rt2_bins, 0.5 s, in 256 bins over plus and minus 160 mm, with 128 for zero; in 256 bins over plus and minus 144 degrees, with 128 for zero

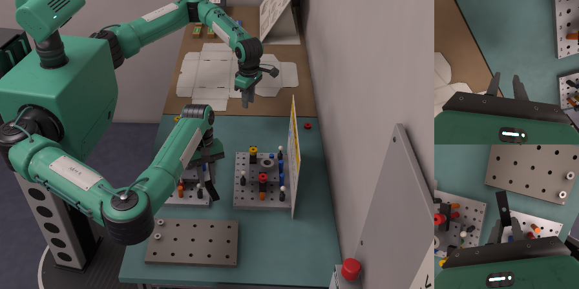R 518 -86 957, 14 -20 -97, -82 -57 0, 21. L 563 306 974, 0 0 -100, -34 -94 0, 29. Camera 790 -939 1886, -20 72 -66, 97 24 -3

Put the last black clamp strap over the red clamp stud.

0 58 165 130 128 128 109 254 128 128 128 128 128 128 187
